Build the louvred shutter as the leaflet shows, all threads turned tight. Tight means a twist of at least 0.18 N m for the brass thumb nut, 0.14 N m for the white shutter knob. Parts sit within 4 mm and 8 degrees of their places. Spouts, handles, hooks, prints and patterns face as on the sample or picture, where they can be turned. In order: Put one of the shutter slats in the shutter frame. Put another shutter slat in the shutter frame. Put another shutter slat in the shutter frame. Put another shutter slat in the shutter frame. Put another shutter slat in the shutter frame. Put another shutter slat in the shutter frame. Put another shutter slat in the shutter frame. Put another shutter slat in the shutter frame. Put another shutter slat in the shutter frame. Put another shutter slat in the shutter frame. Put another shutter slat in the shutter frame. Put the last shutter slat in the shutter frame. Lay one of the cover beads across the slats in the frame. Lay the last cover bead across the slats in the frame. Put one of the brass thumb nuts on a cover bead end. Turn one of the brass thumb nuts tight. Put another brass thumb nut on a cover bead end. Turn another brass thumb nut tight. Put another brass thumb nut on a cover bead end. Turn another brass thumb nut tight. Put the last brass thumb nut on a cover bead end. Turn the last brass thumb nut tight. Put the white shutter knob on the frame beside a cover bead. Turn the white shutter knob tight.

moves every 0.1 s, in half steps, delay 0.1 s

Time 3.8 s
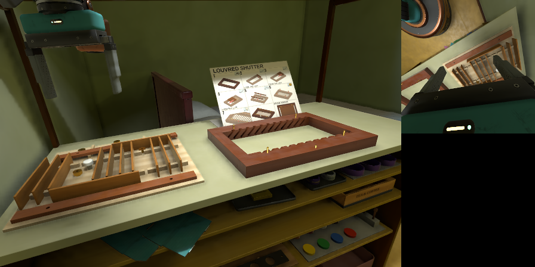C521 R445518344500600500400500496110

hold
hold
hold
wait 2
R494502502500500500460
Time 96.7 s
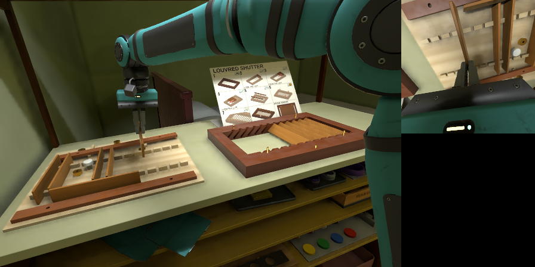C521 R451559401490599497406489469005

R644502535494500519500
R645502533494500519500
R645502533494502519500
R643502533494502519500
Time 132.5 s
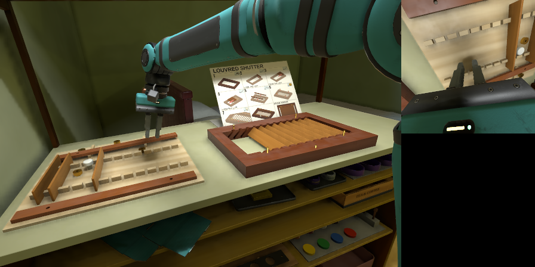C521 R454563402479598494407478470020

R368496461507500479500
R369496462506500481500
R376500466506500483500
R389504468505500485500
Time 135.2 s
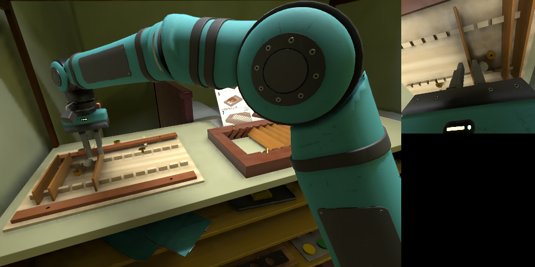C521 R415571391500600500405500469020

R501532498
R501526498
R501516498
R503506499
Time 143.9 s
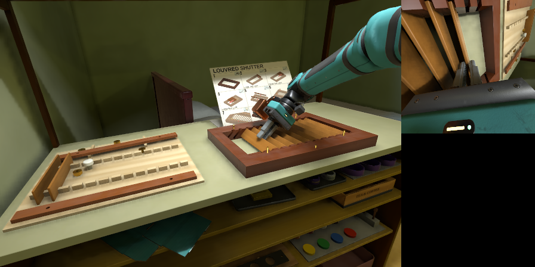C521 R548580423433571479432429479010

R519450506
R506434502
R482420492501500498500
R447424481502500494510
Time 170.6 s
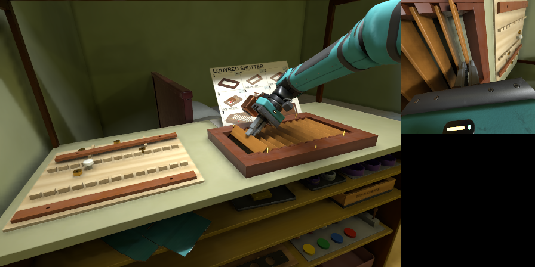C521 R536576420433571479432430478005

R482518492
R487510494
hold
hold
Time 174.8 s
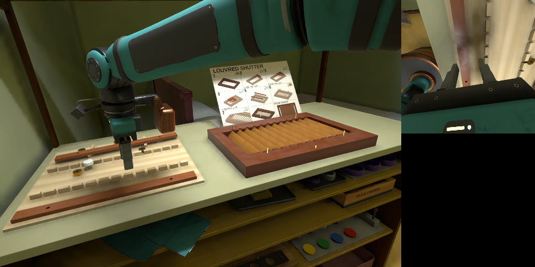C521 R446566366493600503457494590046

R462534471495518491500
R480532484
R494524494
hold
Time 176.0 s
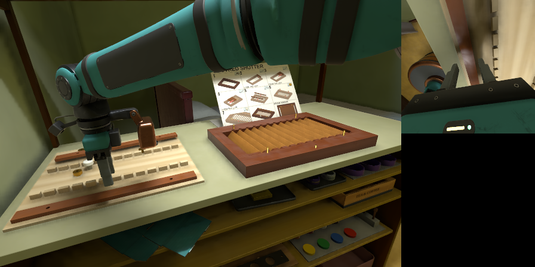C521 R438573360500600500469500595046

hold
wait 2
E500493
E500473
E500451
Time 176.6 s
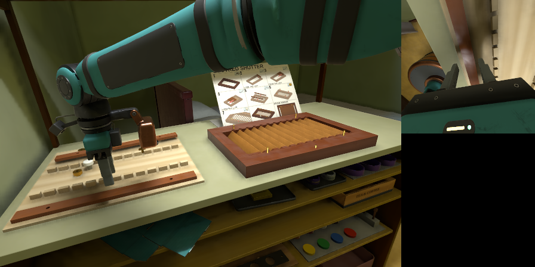C521 R438573360500600500469500595046

E500440
E500451
hold
hold
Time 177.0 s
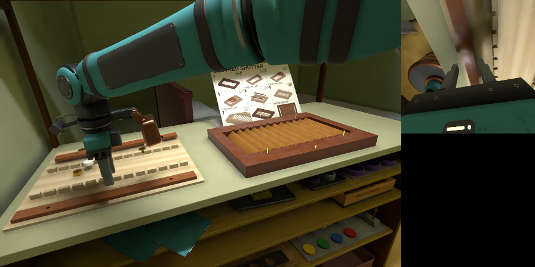C521 R438573360500600500469500595046

hold
hold
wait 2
R503508499
R503520499
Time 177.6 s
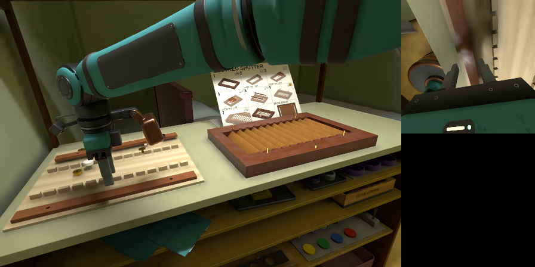C521 R438573360500600500469500595046

R503534499
R503540499
R503544499
R503544499
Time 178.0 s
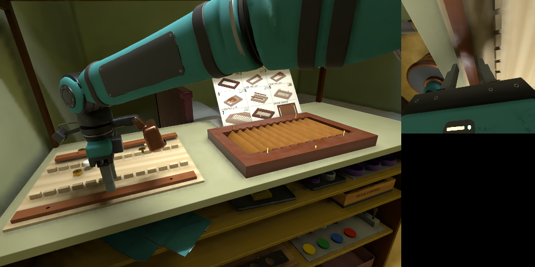C521 R438578360500600500469500595046

R501538498
R501530498
R501518498
hold
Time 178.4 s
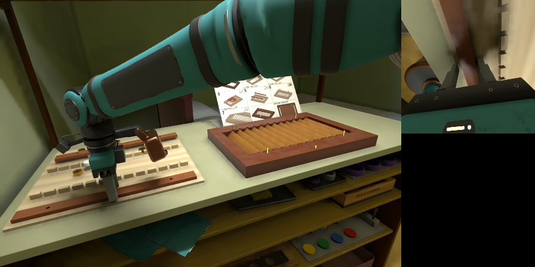C521 R438585360500600500469500595046

R503500499500500500500
hold
R503496499500500500460
R503496499500500500460
R503496499500500500460
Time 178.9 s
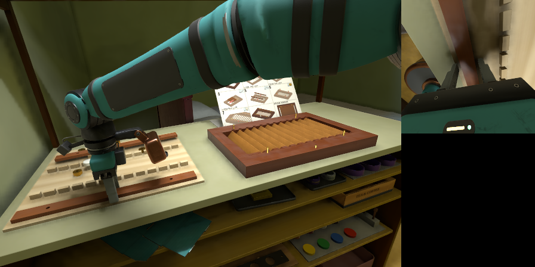C521 R438585360500600500469500595040

hold
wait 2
R501490498
R501478498
R501454498
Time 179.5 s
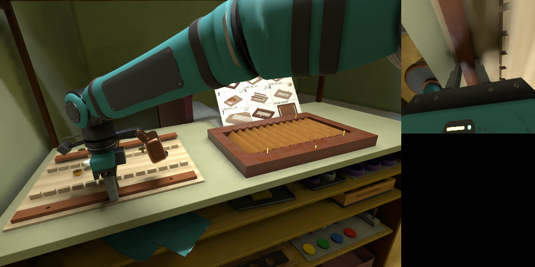C521 R438585360500600500469500595031

R503424499
R511406504
R524406516
R550424535
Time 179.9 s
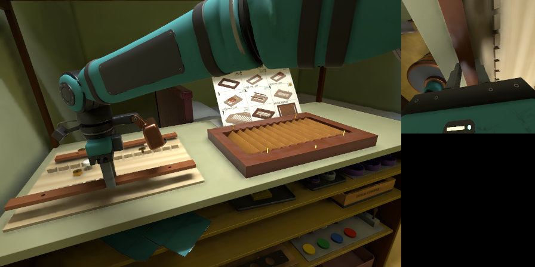C521 R438574361500600500469500595031

R576448558
R600472575
R613486586
R618494589
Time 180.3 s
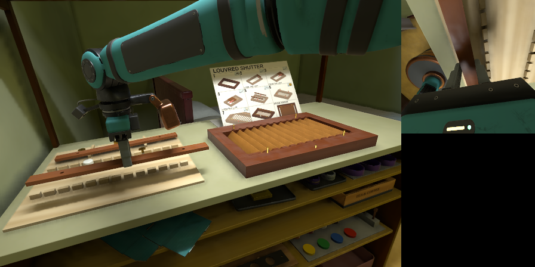C521 R450566370500600500469500595031

R620496590
R622496591
R622496590
R622496591
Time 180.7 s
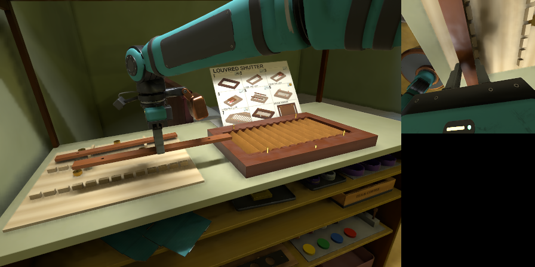C521 R468566384499600500469500595031

R622496591
R622496591
R620496590
R619496592
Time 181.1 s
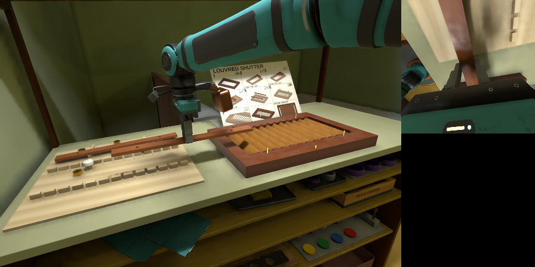C521 R487566399499600500469500595031

R619496592
R621496592
R622496591
R622496591
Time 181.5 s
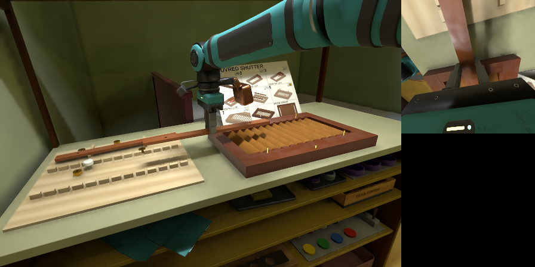C521 R506566414499600500469500595031

R621498592501502498500
R621498592
R621498592
R622496592
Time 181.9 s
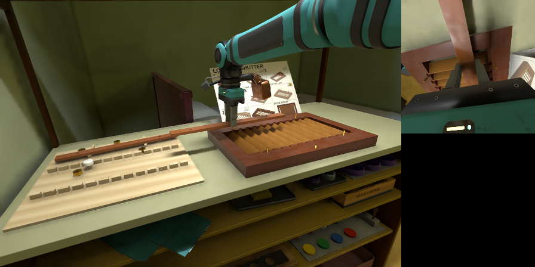C521 R525566428500600500469500595031

R620496591
R620496591
R620498591
R615498587
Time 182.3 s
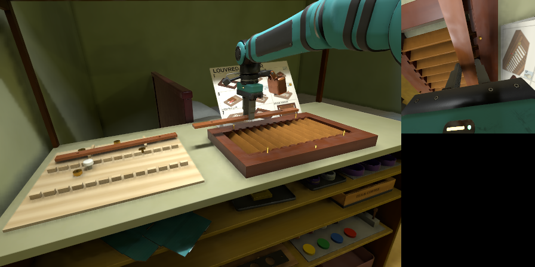C521 R544565443500600500469500595031

R605502580
R586508565
R564518550
R542524532
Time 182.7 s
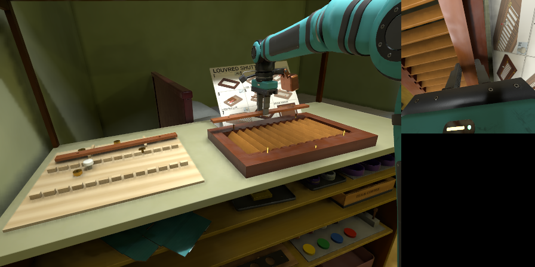C521 R560566455500600500470500595031

R522526516
R509520505
hold
hold
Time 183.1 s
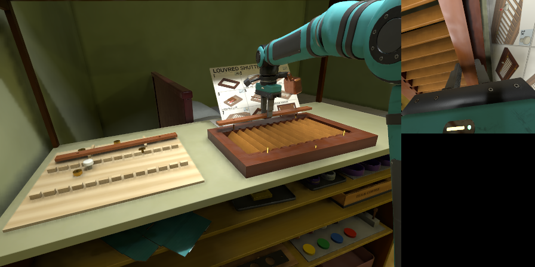C521 R564570459500600500470500595031

hold
R501498498
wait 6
R499500497
R499502497
R499506497
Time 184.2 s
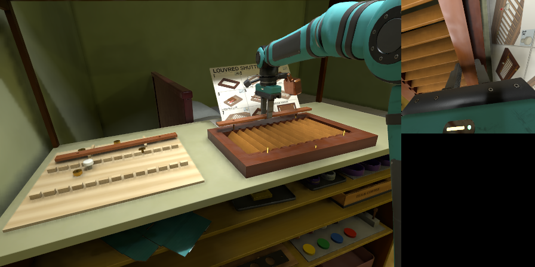C521 R564571459500600500470500595031

R501510496
R501512496
R501512498
R501510498
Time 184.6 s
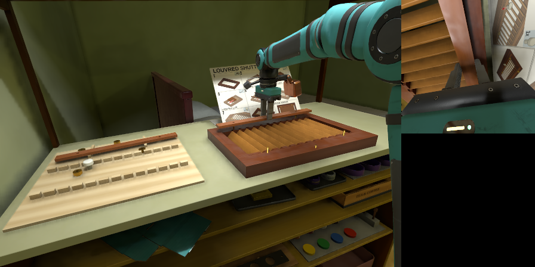C521 R564573458500600500470500595031

R501510498
R501510498
R501510498
R501510498
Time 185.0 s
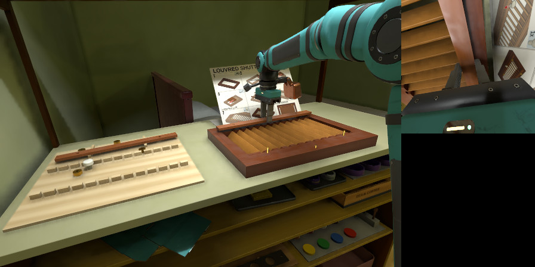C521 R564575458500600500470500595031

R501510498
R501508498
hold
hold
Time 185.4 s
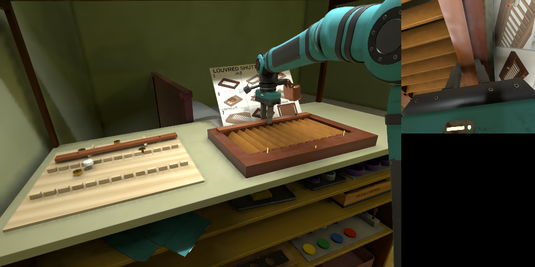C521 R564577458500600500470500595031

hold
hold
R501498498500500500510
R501498498500500500509
hold
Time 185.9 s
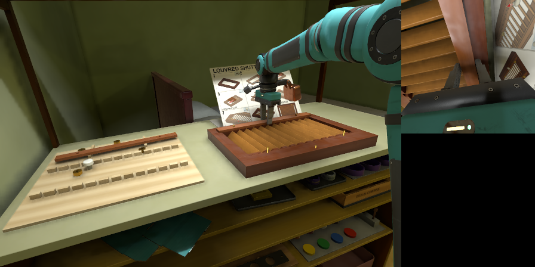C521 R564577458500600500470500595041

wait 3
R499490497
R499480497
R497458497
R495436496
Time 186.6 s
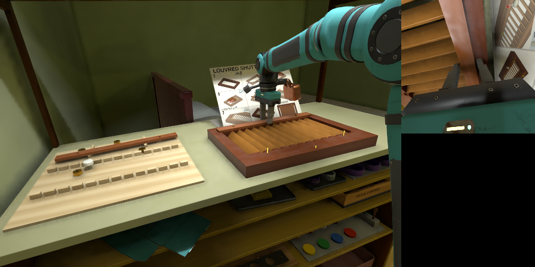C521 R564576458500600500470500595040

R478428491502500501506
R453438483
R421460471
R393478462500498500500
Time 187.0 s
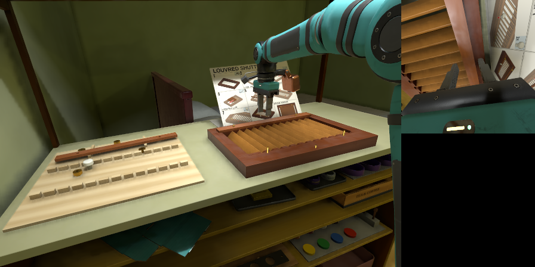C521 R560566457500600501470500595046

R374490454
R365494450
R362496451
R362496453499498502500
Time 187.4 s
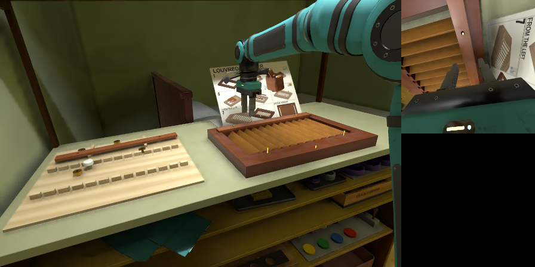C521 R540565450501600500469500595046

R361496457
R359496460499496502500
R360496464
R359496468
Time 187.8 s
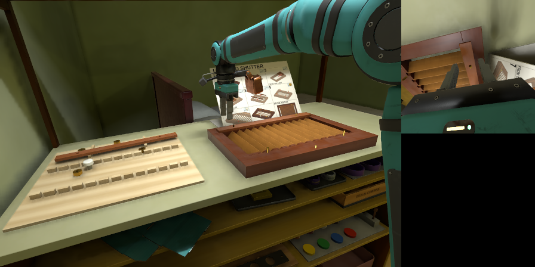C521 R518564444500600500468500595046

R357496472499498502500
R356496476
R357498480499498502500
R358496482
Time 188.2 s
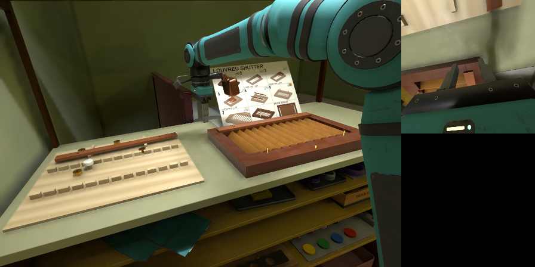C521 R495564440500600500467500594046

R358496482500498500500
R357496483
R355496482500496500500
R357496485
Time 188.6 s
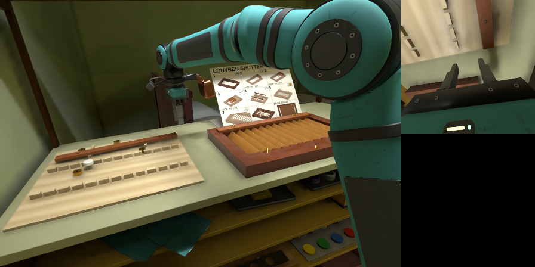C521 R472564437501600500466500594046

R357496484
R357496483499498502500
R357496483
R357496483
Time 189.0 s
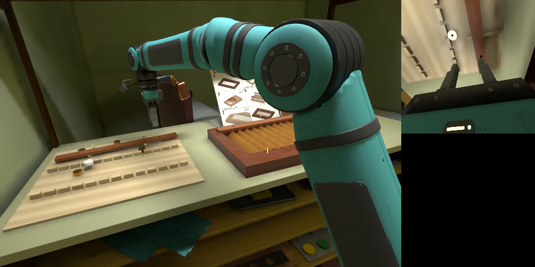C521 R449564435501600500465500594046

R363498484499498502500
R371502485
R390512486
R416526489501498503500
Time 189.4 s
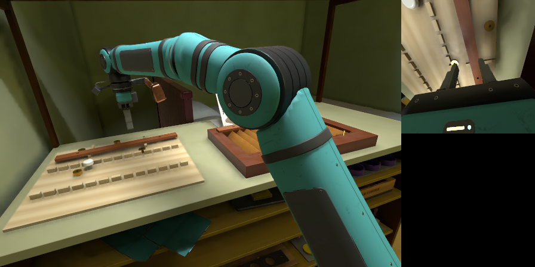C521 R427564433501600500464500593046

R447532492
R474532496
R490522498
hold
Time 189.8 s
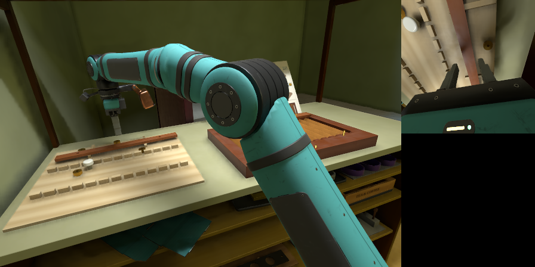C521 R418569432500600500463500593046

hold
R503498497500500500500
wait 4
R503494499
hold
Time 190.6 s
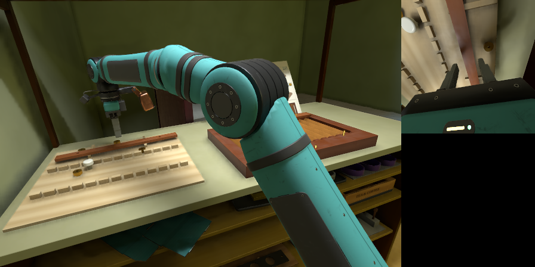C521 R418571432500600500463500593046

hold
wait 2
R503508499
R503518499
R504532500
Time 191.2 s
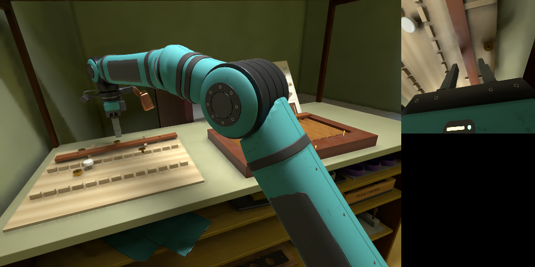C521 R418571432500600500463500593046

R503538499
R503542499
R503544499
R503538499
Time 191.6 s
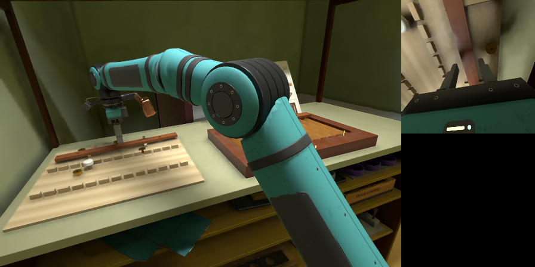C521 R418577432500600500463500593046

R503530497
R503516499
hold
hold
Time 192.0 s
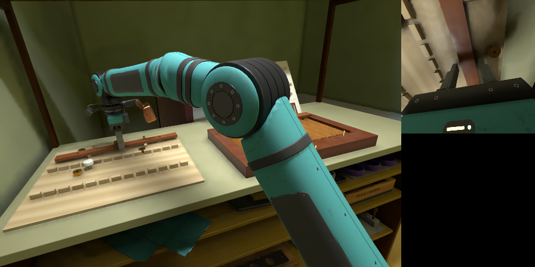C521 R418582432500600500463500593046

hold
R501496496500500500460
R501496496500500500460
R501496496500500500466
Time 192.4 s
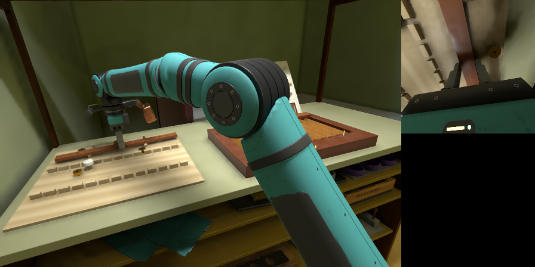C521 R418583432500600500463500593031

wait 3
R503490499
R503476499
R503452499
R505424498
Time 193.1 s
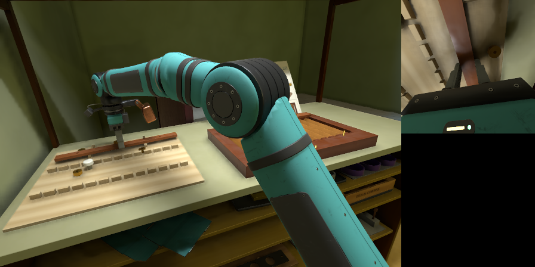C521 R418582432500600500463500593031

R521412496
R549416490
R584438484
R617462477500502500500
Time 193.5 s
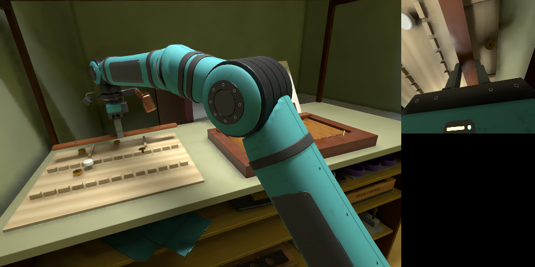C521 R420570432500600500463500593031

R635480474
R648490473
R651494471500502500500
R653496471
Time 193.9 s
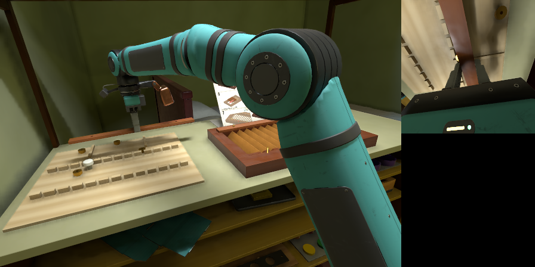C521 R439566428500600500464500593031

R651494470
R652496472501502498500
R652494472
R652496472501502498500
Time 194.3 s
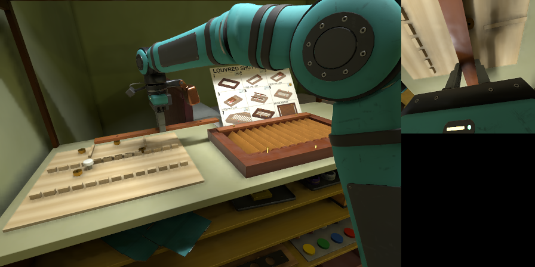C521 R463566424499600500464500593031

R652494471
R652494471500502500500
R652494471
R652496471500504500500
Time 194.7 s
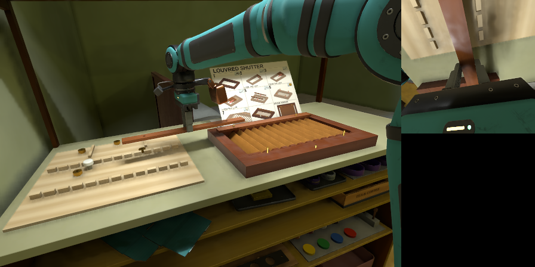C521 R487566420500600500465500594031

R651496470
R651496472
R652496473501502498500
R652496473
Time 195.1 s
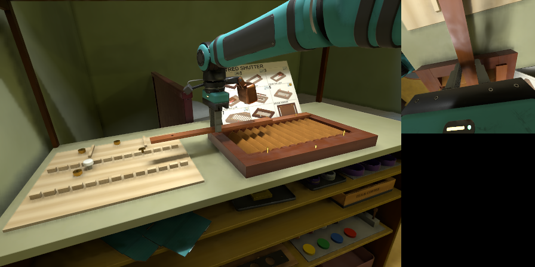C521 R511566416499600500467500594031

R652494473501502498500
R652494472
R651496472501502498500
R651496471
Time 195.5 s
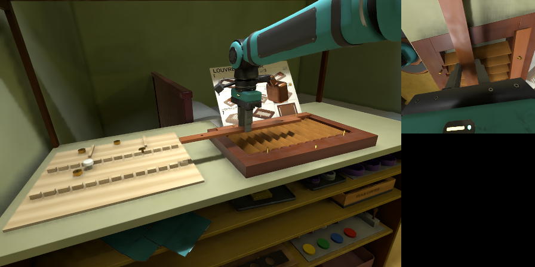C521 R535565411499600500468500595031

R651496473501502498500
R651496473
R644496474501502498500
R635498475
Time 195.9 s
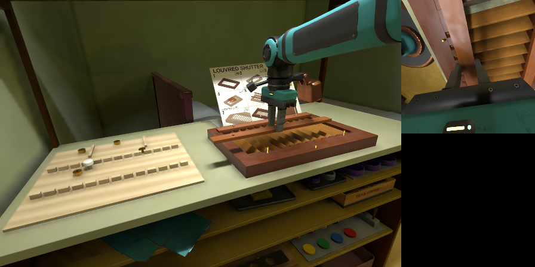C521 R559565407499600500468499595031

R612504480499502497500
R585516486
R554524490
R529528495
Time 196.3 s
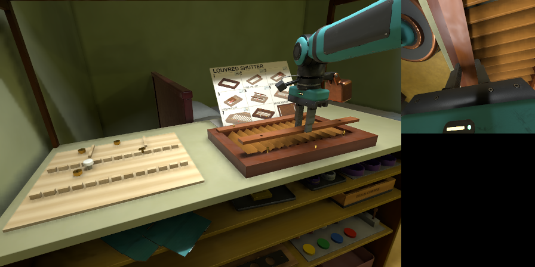C521 R578566404499600500469500595031

R511520497
R503512499
hold
hold
